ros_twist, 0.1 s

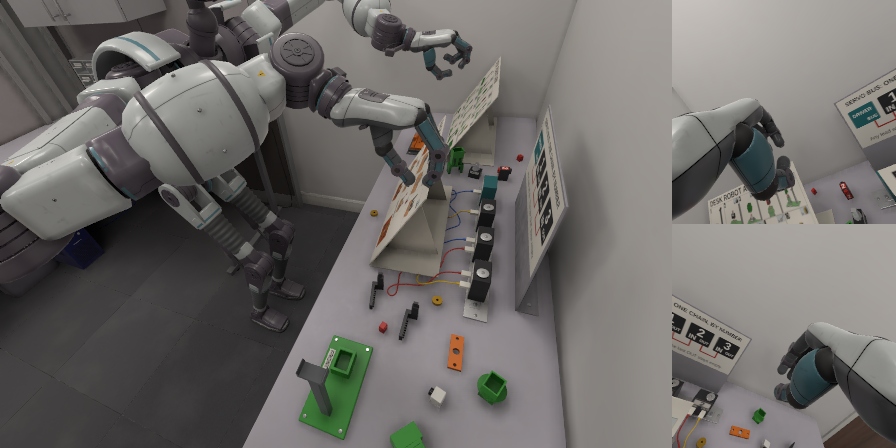R 745 -295 1173, 41 -6 -91, 91 -10 41, 18, tips 21 39 153, 30 78 155, 6 77 155. L 741 357 1119, 57 7 -82, -81 -10 -58, 8, tips 24 -38 133, 26 -78 135, 8 -54 93. Base. Camera 814 -751 1483, -34 66 -67, 92 37 -11

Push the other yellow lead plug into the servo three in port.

right_twist: {linear: {x: -0.011, y: -0.158, z: 0.049}, angular: {x: -0.07, y: -0.48, z: -0.03}}
right_gripper: {position: 0.018}
right_thumb: {thumb_x: 0.000, thumb_y: 0.000, thumb_z: 0.000}
right_index: {index_x: 0.000, index_y: 0.000, index_z: 0.000}
right_middle: {middle_x: 0.000, middle_y: 0.000, middle_z: 0.000}
left_twist: {linear: {x: 0.000, y: 0.000, z: 0.000}, angular: {x: 0.00, y: 0.00, z: 0.00}}
left_gripper: {position: 0.008}
left_thumb: {thumb_x: 0.000, thumb_y: 0.000, thumb_z: 0.000}
left_index: {index_x: 0.000, index_y: 0.000, index_z: 0.000}
left_middle: {middle_x: 0.000, middle_y: 0.000, middle_z: 0.000}
cmd_vel: {linear: {x: 0.000, y: 0.000}, angular: {z: 0.00}}
